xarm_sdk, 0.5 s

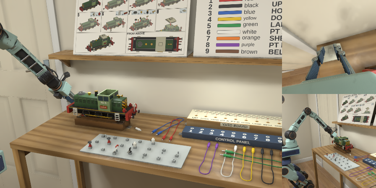R 726 41 858, 70 -1 -71, 0 -100 1, 38. Base. Camera -535 -928 1376, 87 38 -31, 39 -92 -5
arm.set_servo_cartesian([726.3, 40.9, 858.0, 179.5, -44.6, 0.1])
arm.set_gripper_position(232)
base.move(0.0, 0.0, 0.0)

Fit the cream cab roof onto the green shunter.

arm.set_servo_cartesian([722.4, 37.7, 844.2, 179.9, -45.2, -0.2])
base.move(-0.1, -0.1, 0.0)
